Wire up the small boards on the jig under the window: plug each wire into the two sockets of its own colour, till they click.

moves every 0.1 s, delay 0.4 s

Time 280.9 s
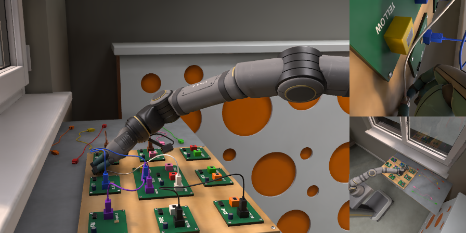C512 R456579461432568527464500407003t514527589i515549591m506536561e560522435

hold
hold
Rm500500497
R500497501
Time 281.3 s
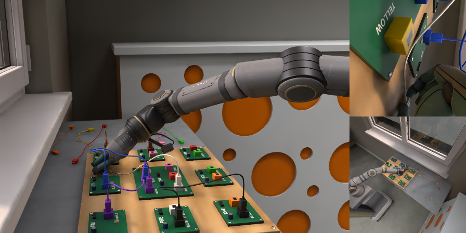C512 R456579461432568526464500407003t515527590i515549591m506536557e560522435

R500493501
R499485501
R500479501t501506498i501494497m500501499
R500478500t501503499i501497498
R500481500t501505499i501495498m500501500
R500486500
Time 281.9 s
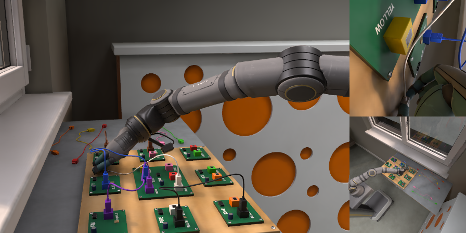C512 R456578461432568527464500407003t515527590i515549592m506536553e560521435

Rt500505498
hold
hold
hold
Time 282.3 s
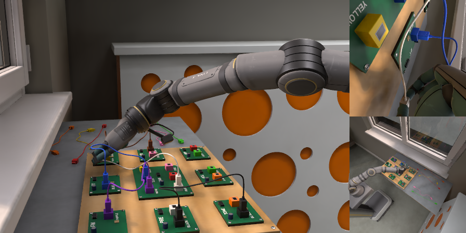C512 R456572461432568527464500407003t515527590i515548592m506537553e560518434

hold
hold
R500491500
R500482500499501500500
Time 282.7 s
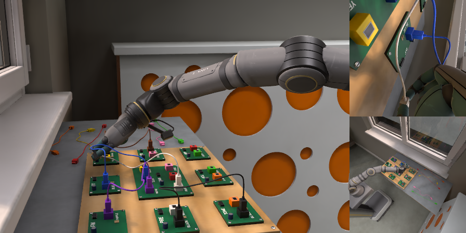C512 R456571461432568527464501407003t514527591i515549592m506537553e560517434

R500469499495505501500
R501462499490510501500
R502460499485514502500
R503463499483517502500
R504467498481518503500
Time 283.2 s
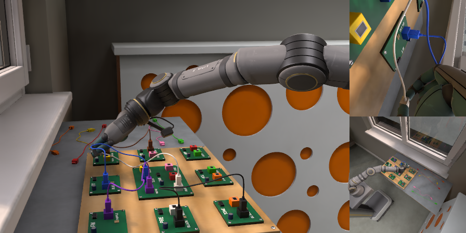C512 R456568461432568527464500407003t514527591i515549592m506537553e560516434

R505470497481519502500
R507472494481519503500
R509474492481519502500
R512478488481519502500
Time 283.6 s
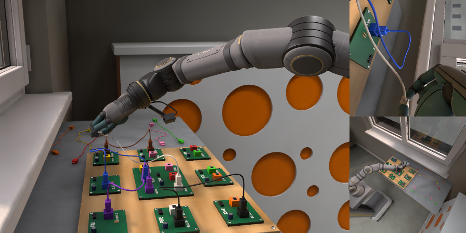C512 R457557461434571526451487414003t514527591i515549592m506537553e562508431

R514483484480519502500
R516490481481519502500
R518494479481519502500e518476475
R518498478481518502500t501505498i501494497
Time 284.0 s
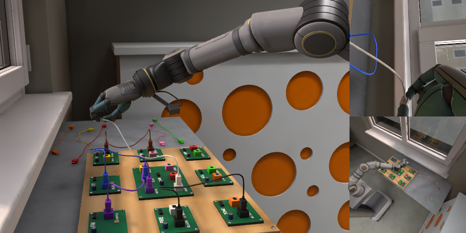C512 R459548459437574524436469429003t514527591i515549592m506537553e565500426

R519499478481519502500
R518500478481519502500
R518500478481519502500
R518500478480519502500
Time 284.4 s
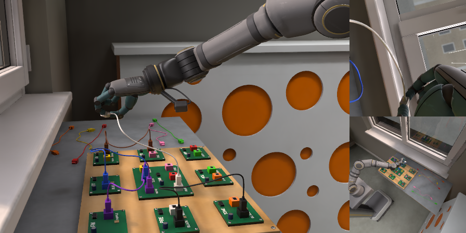C512 R464545453440577521425455451003t514527591i515549592m506537553e570491419

R518500478480519502500
R519500478481519502500t500505498
R519500478481519502500
R519500477481519502500
